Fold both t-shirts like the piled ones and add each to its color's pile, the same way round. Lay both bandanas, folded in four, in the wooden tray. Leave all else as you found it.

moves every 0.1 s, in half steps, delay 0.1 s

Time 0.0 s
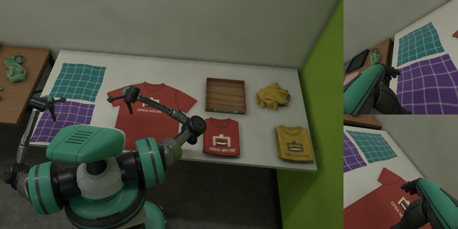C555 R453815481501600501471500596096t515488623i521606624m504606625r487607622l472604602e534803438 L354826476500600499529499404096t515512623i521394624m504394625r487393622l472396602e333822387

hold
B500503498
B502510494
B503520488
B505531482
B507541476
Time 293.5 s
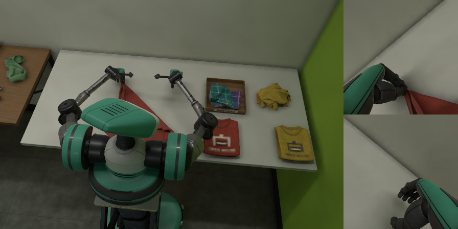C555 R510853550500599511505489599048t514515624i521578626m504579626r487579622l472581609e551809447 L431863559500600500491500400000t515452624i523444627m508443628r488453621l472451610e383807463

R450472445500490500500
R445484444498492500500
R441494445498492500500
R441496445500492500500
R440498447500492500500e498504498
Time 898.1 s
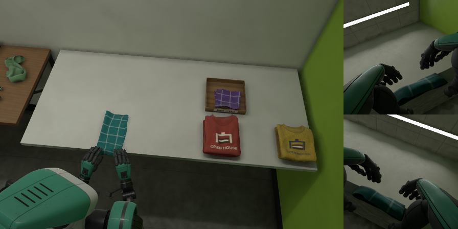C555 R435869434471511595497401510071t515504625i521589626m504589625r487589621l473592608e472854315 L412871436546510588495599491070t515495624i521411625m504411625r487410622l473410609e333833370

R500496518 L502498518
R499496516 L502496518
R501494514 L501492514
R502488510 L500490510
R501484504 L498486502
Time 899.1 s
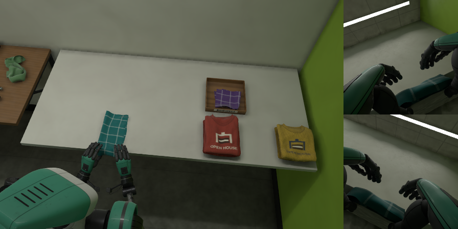C555 R436865437471511595497401511071t515504625i521589626m504589625r487589621l473592608e473854316 L413867440546510588495599491070t515495624i521411625m504411625r487410622l473410609e331831371

R500484488 L500486488
R500484488 L498486488
R500484490 L500486490
R499488494 L500486492
R499492496 L499488496e495492505
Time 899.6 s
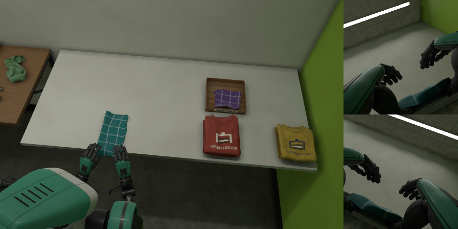C555 R435862434471511595497401510071t515504625i521589626m504589625r487589621l473592608e473854312 L412864436546510588495599491070t515496624i521411625m504411625r487410622l473410609e328830371

R499492496 L500492498
hold
hold
hold
hold
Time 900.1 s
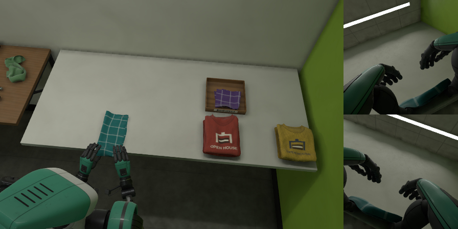C555 R435860433471511595497401510071t515504625i521589626m504589625r487589621l473592608e474854311 L412862436546510588495599491070t515496624i521411625m504411625r487410622l473410609e327829371

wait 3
R500502500t500504500i500497500m500496500r500495500l500494501 L500502500t500495500i500506500m500504500r500504500l500504500
Ri500496500m500495500 L500504498t500494500m500505500l500504500
R500504500t500504500m500495500r500495500l500494500 L500504498i500507500m500505500r500504500
R500504498t500504500i500496500m500495500r500495500l500496500 L500504498t500495500i500506500m500505500r500505500l499499499
R500506498t500504500i500496500m500495500r500495500l500496500 L500504500t500495500i500506500m500505500r500505500l499497498
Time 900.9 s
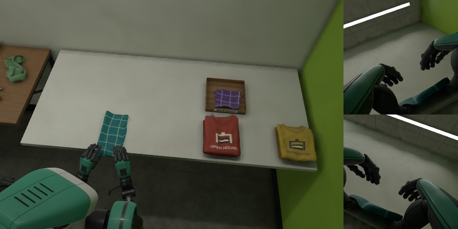C555 R435861433471511595497401510062t515508625i521586626m504584625r487584621l473584609e474854311 L412863436546510588495599491058t515490624i521418625m504416625r487414622l474417611e327829371

Rt500504500i500496500m500495500r500495500l500495500 L500504498i500505500m500505500r500505500l499497498
R500504500t500504500i500495500m500495500r500495500 L498504498t500496500i500505500m500505500r500505500l499492498
R502504500t500504500i500495500m500495500r500495500l500496500 L498506498t500496500i500504500m500505500r500505500
R502506498t500504500i500495500m500495500r500495500l500495500 L500506500t500496500i500504500m500505500r500505500
R500506498t500504500i500495500m500495500r500495500 L500504500t500496500i500504500m500505500r500505500
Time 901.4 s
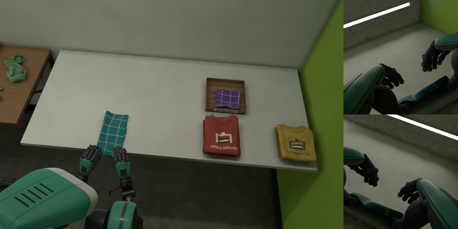C555 R435862433471511595497401510048t515514625i521578626m504576625r487576621l473577609e473854312 L412864435546510588495599491043t515484624i521426625m504424625r487423622l473411609e328830371

R500506498t500505500i500494500m500495500r500495500l500496500 L500504500t500496500i500504500m500505500r500506500
R500504500t500505500i500494500m500495500r500495500l500495500 L500504498t500496500i500504500m500505500r500506500
R500504500t500505500i500494500m500495500r500495500 L500504498t500496500i500504500m500505500r500506500
R500504498t500505500i500494500m500495500r500495500l500495500 L500504498t500497500i500504500m500505500r500506500
R500504498t500505500i500494500m500495500r500495500l500495500 L500506500t500497500i500504500m500505500r500506500
